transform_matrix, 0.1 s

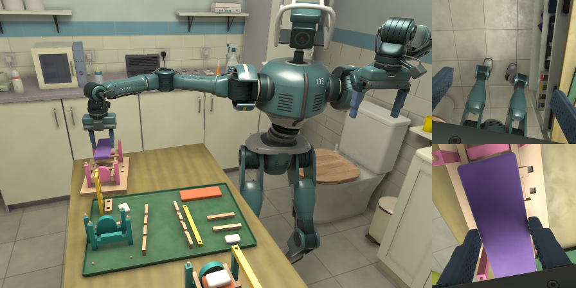R 126 -752 146, 0 0 -100, -10 99 1, 55. L 476 62 406, 0 0 -100, 0 -100 0, 110. Base. Camera 1202 -458 691, -88 11 -45, 11 99 4
right matrix: -0.995 -0.103 -0.005 0.126 -0.103 0.995 0.005 -0.752 0.004 0.005 -1.000 0.146; gripper: 0.055
left matrix: 1.000 0.001 0.000 0.476 0.001 -1.000 -0.001 0.062 0.000 0.001 -1.000 0.406; gripper: 0.110
base: 0.000 0.000 0.000

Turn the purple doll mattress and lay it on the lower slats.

right matrix: -0.996 -0.093 -0.006 0.125 -0.093 0.996 -0.002 -0.754 0.006 -0.001 -1.000 0.122; gripper: 0.052
left matrix: 1.000 0.000 0.000 0.477 0.000 -1.000 0.000 0.062 0.000 0.000 -1.000 0.406
